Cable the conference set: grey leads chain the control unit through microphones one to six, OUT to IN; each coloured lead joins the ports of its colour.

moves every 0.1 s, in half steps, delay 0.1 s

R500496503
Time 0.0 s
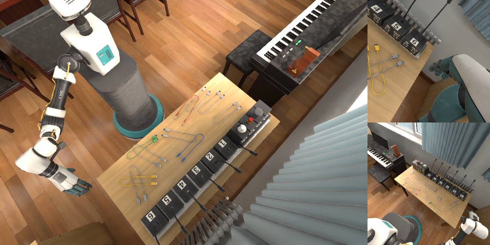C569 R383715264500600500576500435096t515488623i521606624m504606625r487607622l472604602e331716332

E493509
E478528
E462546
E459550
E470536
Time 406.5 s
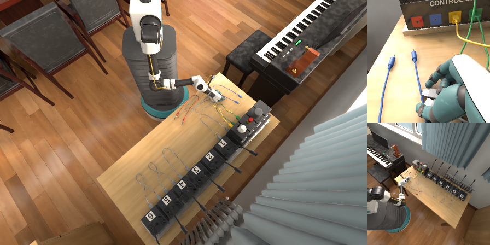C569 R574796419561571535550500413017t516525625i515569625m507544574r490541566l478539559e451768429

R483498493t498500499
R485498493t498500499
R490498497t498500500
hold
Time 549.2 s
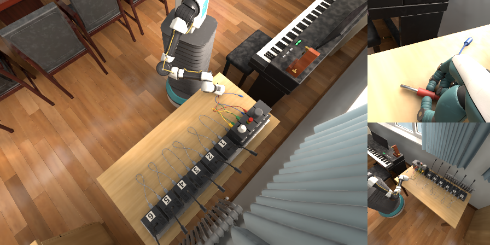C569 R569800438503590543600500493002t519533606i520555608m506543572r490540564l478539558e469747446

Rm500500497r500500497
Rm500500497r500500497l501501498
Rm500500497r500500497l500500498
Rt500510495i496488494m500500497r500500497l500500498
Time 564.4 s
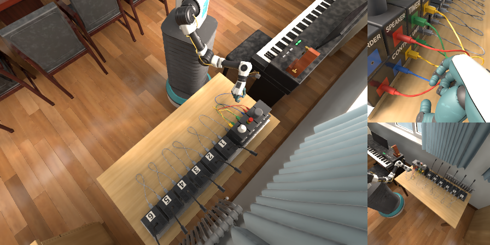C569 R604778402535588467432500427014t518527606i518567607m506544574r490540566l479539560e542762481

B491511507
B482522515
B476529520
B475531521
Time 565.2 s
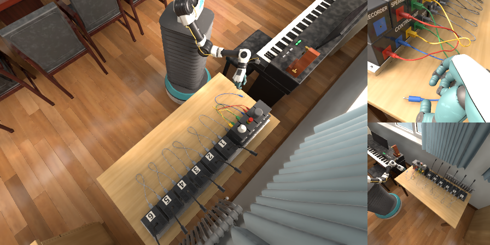C569 R608777428537587469437499422014t518527606i518567607m506544574r490540566l479539560e542762501

hold
hold
hold
hold
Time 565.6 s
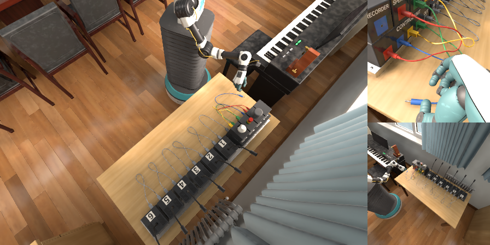C569 R609779425537588470437500422014t518527606i518567607m506544574r490540566l479539560e542762501

hold
hold
hold
hold
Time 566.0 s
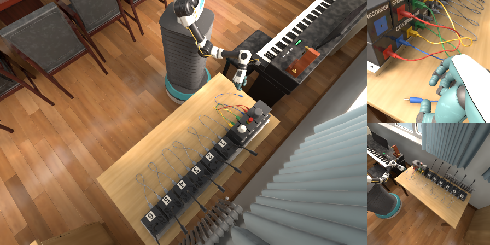C569 R609778426537588469437500422014t518527606i518567607m506544574r490540566l479539560e542762501

hold
R495500503500496500500
R488506500501490502500
R479516496502482503500
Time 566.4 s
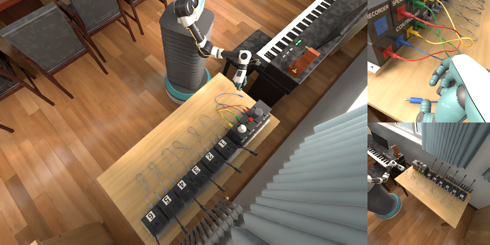C569 R609779426538588470438500421014t518527606i518567607m506544574r490540566l479539560e541763501

R474524495503474505500
R472528496503472505500
R473528498503474505500
R481528500502482503500
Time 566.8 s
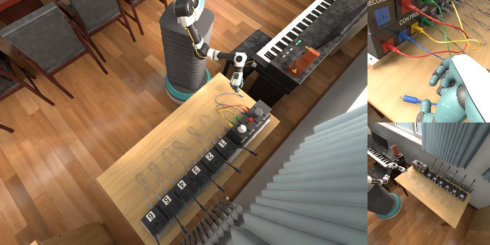C569 R604784425539589478451500413014t518527606i518567607m506544574r490540566l479539560e532766499

R488524500501490502500
R497512502
hold
hold
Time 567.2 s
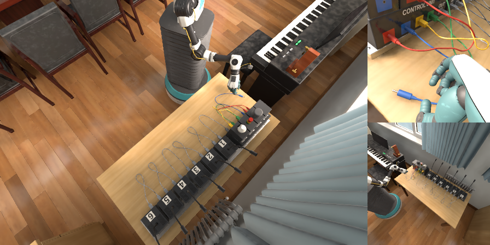C569 R602788425539590481457500410014t518527606i518567607m506544574r490540566l479539560e529767499

hold
hold
R510504497
R522514489500498500500
R535528484
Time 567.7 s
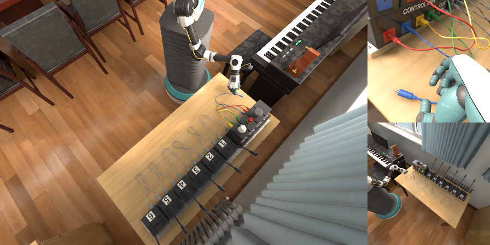C569 R604790424539590481457500410014t518527606i518567607m506544574r490540566l479539560e530767498

R540538481500496500500
R535540484
R526536489
R511526496
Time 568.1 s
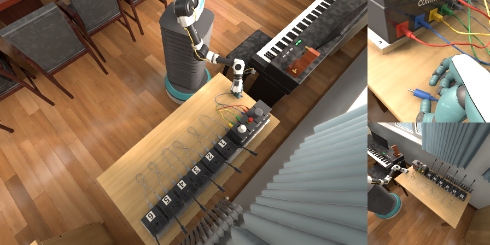C569 R611798421539590482459500409014t518527606i518567607m506544574r490540566l479539560e535764496

R504516500
R499506503
hold
hold
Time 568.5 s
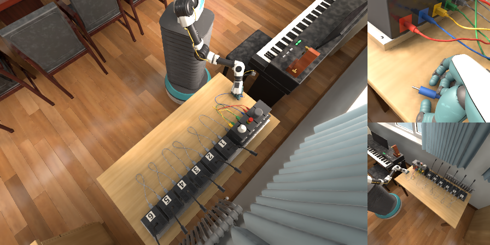C569 R611800420540590482459500409014t518527606i518567607m506544574r490540566l479539560e535764496

R498498501t499501500
hold
R498500501
hold
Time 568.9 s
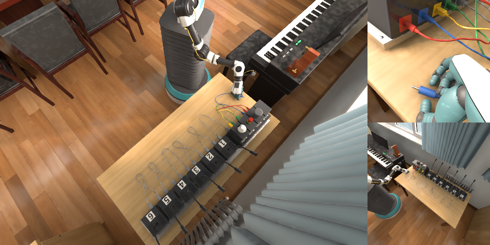C569 R611800420540590482459500409014t518527606i518567607m506544574r490540566l479539560e535764496

hold
Rt499503500i500497500
Rt500505500i500496500
Ri500496500
Ri501496500
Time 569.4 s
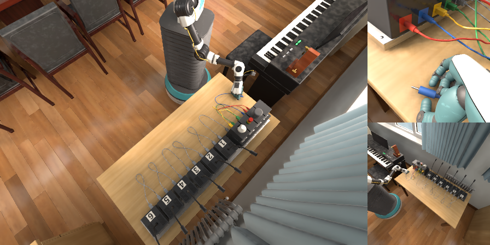C569 R611800420540590482459500409009t518530606i518564607m506544574r490540566l479539560e535764496

Ri500496501
Rt499501501i500496501
Rt499502500i500495500
Rt500503500i501495500
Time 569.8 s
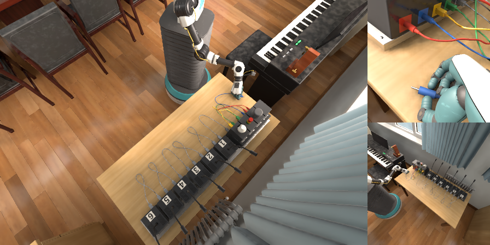C569 R611800420540590482459500409005t518532606i518560608m506544574r490540566l479539560e535764496

Rt500504500i501495500
Rt500502499i500498499l500501499
Rt501506496i501494496m500500497r500500497l501500498
Rt501510494i502491493l501500497
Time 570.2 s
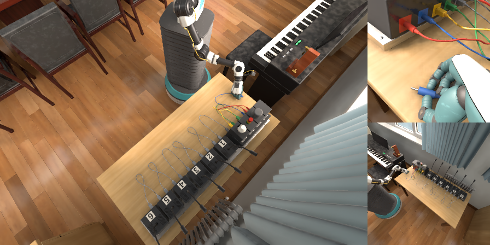C569 R611800420540590482459500409002t518534606i519557608m506544574r490540566l479539559e535764496

Ri502491495m500500497r500500497l501500497
Rt500510496i501490496m500500497r500500497
Rm500500497r500500497l500500497
Rm500500497r500500497
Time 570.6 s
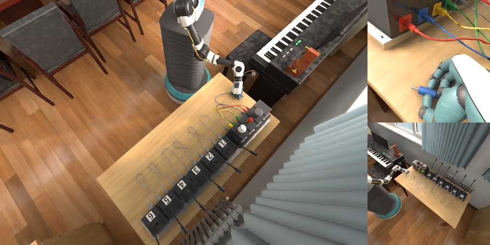C569 R611800420540590482459500409001t518535606i519557607m506544569r490540562l479539556e535764496

R499498503
R499488503t501510495m500500497r500501497l500501498
R499474503
R497442502499504498500t501509495i502491495m500500497l500501498
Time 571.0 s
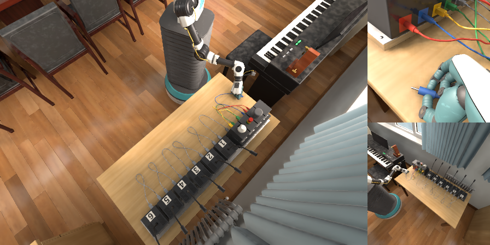C569 R611800420539590482459500409001t518535606i518556608m507544566r491541558l479540553e535764496

R494414501499510498500t501506497i501494497m500501497r499501498
R487394498500518500500t501504498i501496498l500501499
R483390494500526500500t500505498r499501499
R482400474500532500500t500506497i501494497r500502499l500501499
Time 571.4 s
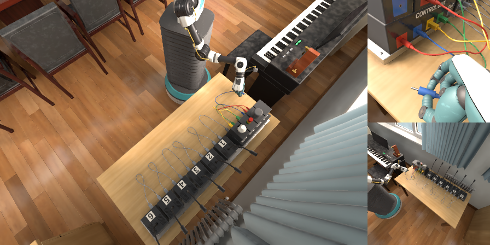C569 R610784420539590479452500412002t518534606i519557608m507545563r490542556l478541551e539762494

R483414448500534500500t500508497i501492496
R490438422500534500500t501507497i501493496
R499460405500530500500t501504498i501496497
R517486411498522501500
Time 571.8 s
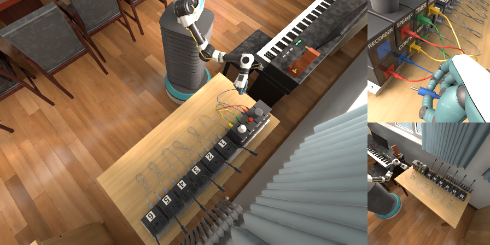C569 R607770409534590471434501425001t518535606i518557608m507545562r490543555l478542551e547753483

R531502428498512501500i501495497
R537510452t500506497i501494497
R529504471500502500500t500507497i501493497
R515500486t501508496i502492496
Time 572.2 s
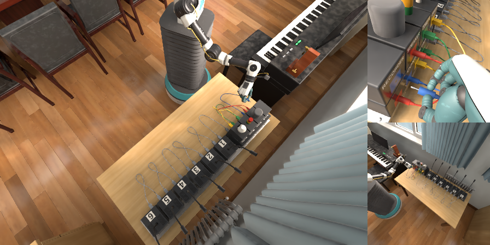C569 R613771395530590469429500430002t518534606i518557608m507545562r490543555l478542551e555743477

hold
Rt501504498i501495497
Rt500504498
hold
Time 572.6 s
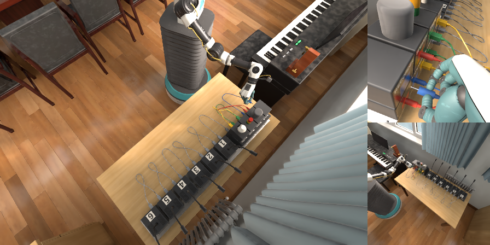C569 R614771394530590469428500430002t518534606i519557608m507545562r490543555l478542551e556742476

hold
hold
R500494504
hold
hold
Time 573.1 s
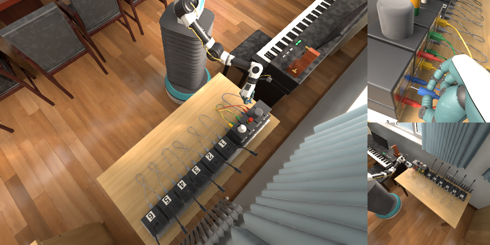C569 R614771394530590469428500430002t518534606i519557608m507545562r490543555l478542551e556742477

hold
R500496500500498500500
R502496496
R503496493501498502500
R502494492501498502500
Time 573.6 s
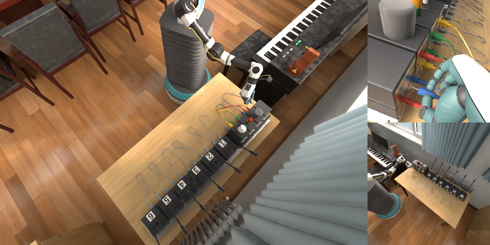C569 R615771393530590469429500430002t518534606i519557608m507545562r490543555l478542551e556741476

R505494492
R506496494
R505496497
R503494498
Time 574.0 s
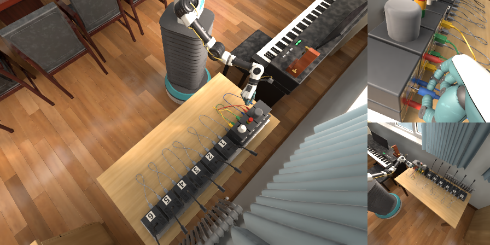C569 R616771391530591470429500429002t518534606i519557608m507545562r490543555l478542551e557738475

R502494499
hold
hold
Rt501506498i501494497
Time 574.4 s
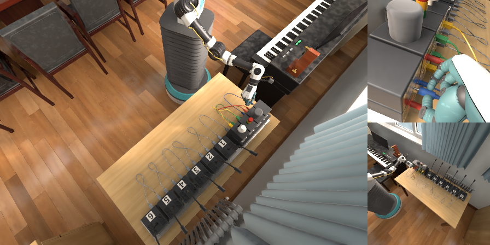C569 R616771391530590470429500429002t518534606i519557608m507545562r490543555l478542551e558738475

Rt501507497i501493496
R501496502t501509496i501491495
Rt501510495i502490494
R503494501t502511495
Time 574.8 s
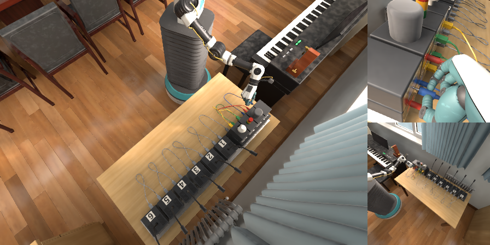C569 R616771391530590470429500429001t518534606i518557608m507545562r490543555l478542551e558738475

R504494500t502512494i503488493
R506494499
R505494497
R507494496
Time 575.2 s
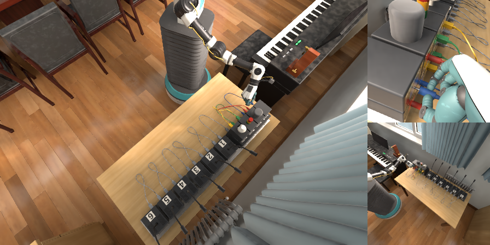C569 R617771391530591470429500429001t518535606i518557608m507545562r490543555l478542551e559736475

R508494493
R507496496
R507494496
hold
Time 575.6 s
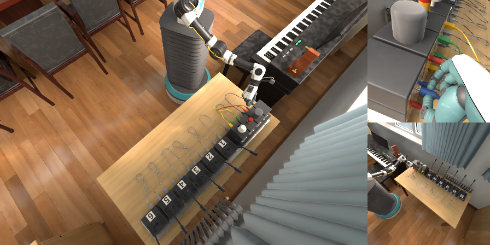C569 R617770390530590470429500429001t517535606i518557608m507545562r490543555l478542551e560735474

hold
R505496497
hold
hold
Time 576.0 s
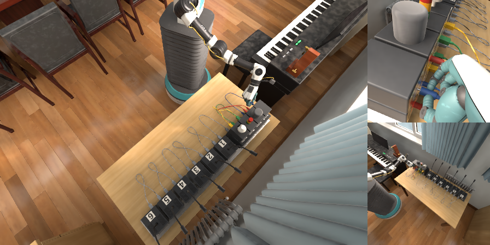C569 R618770390530590470429500429001t517535606i518557608m507545562r490543555l478542551e560734474

hold
R503496501t502506498i501494497
R501496502t501500500i500499500
Rt500498500i500502500
R499496503t500496500i500504500
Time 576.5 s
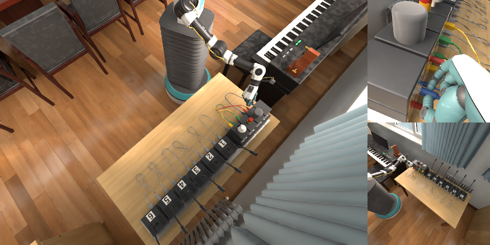C569 R618770390530590469429500429002t517534606i518558608m507545562r490543555l478542551e560735474

Rt500493500i499508499m500499503r500499502l500499501
R497496507t500494501i499507500m500499507r500496504l501498505
R493496509498500497500t501498501i499504500m500498507r500499505l500499504
R491498512494500494500m500500506r500499503l501498504
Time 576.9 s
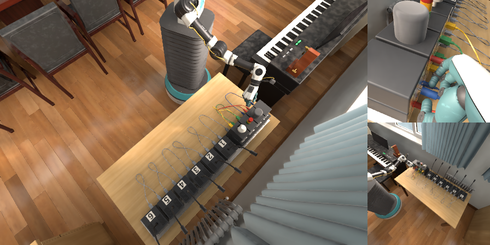C569 R618770390531590469430500429012t517527606i517566608m507543569r490541559l478540554e559736474

R486500515490502492500i500499500m500500505r500501504l501499504
R485500518488502488500t500501500r500500504l501500504
R487498517489502490500
R489498513493502492500r500500502
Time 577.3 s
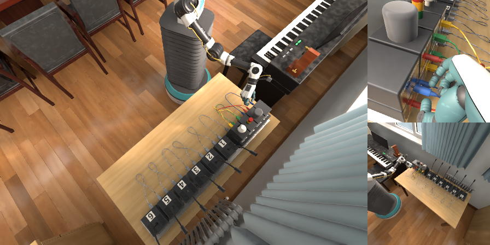C569 R615771392536586463429500430011t517529607i517565608m507543573r490541564l479539559e554744477

Rl500500501
R498498504499500498500r500499501
Rm500500501r500499501
hold
hold
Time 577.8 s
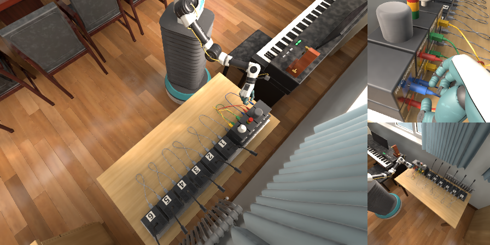C569 R615771393537585462429500430010t517529607i517565608m507543574r490540566l479539560e553745478

hold
Rt500505500i500495500
hold
Ri500495500
Ri500495500
Rt500501500i500495500
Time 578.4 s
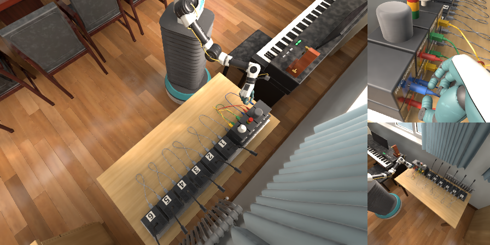C569 R615771393537585462429500430003t517534607i518560608m507543574r490540566l479539560e553745478

Rt500502500i500495500
Rt500503500i500497500
Rt500503500i500500499
Rt501501498i501497498
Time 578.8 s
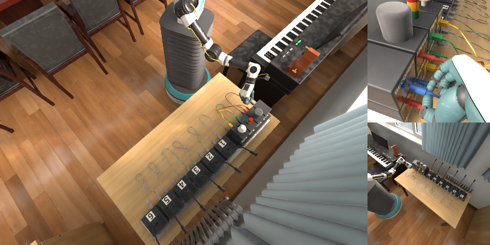C569 R615771393537585462428500430000t517536607i518556609m507543574r490540566l479539560e553745478

Rt501504496i501493496m500500497r500500498l500500498
Rt501506495i502490495r500500497l501500497
Rt500504498i501495498m500500497r500500497
Rt500503498i501496498m500500497r500500497l501501497
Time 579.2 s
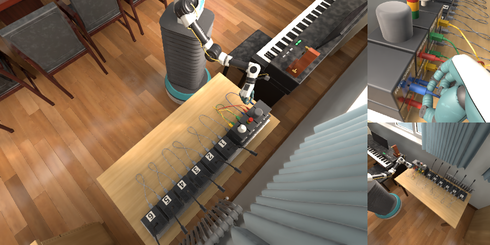C569 R615771393537585462428500430000t518536606i519554608m507543572r490540563l479539557e553745478

R500494500500502500500t500504499i500495498m500500497r500500497
R502494496498504501500m500500497r500500497l500500498
R508494493498508501500i501495498m500500497r500500497l500500498
R513492490500510500500t501506497i501494497m500500497l500500498
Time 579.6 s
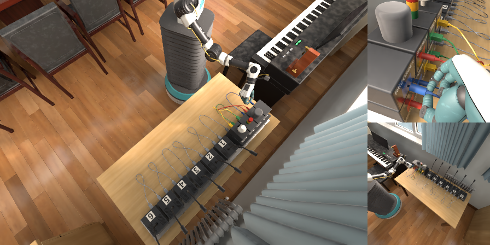C569 R615771392536585461427500431000t517535606i519554608m507543568r490540560l479540555e554744477

R517492490500512500500t502507497i502493496m500500497r500501498l500501498
R517492490499510498500t502508497i501492496m500500497l500501498
R518492491499508498500t503508496m500501498r499501498
R514492492t503509495i502490495r499501499l500501499
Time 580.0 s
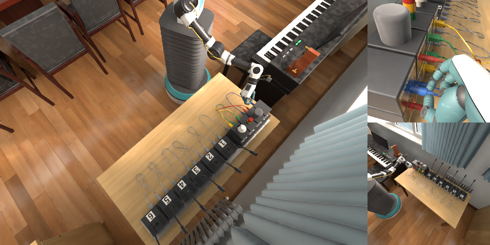C569 R616771391533585459422500437000t515536606i519554607m507544564r491541557l479541552e558739477

R514490492t503510495m500501499
R515490491r500502499
hold
hold
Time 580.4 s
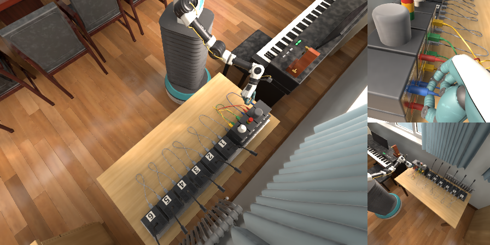C569 R616771391532585458421500439000t515536605i519554607m507545563r490543556l478542551e559738476

hold
R509492495t502505498i501494498
R503494501500500500500t501500500i500499500
R499494503t500498500i500502500
R498494504t500496500i500504500
